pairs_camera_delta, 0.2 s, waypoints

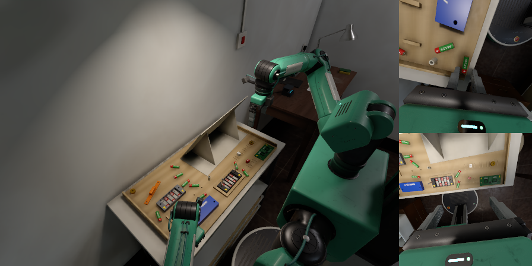R 253 -70 901, 1 76 65, 62 -52 59, 110. L -39 407 777, 0 76 65, 81 38 -45, 27. Camera 882, -1 -76 -65

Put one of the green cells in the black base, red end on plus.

R: position x=+0 y=+0 z=+0 rotation rx=+0.0 ry=+0.0 rz=+0.1 | L: position x=+1 y=+9 z=+10 rotation rx=+0.0 ry=-0.4 rz=-0.4
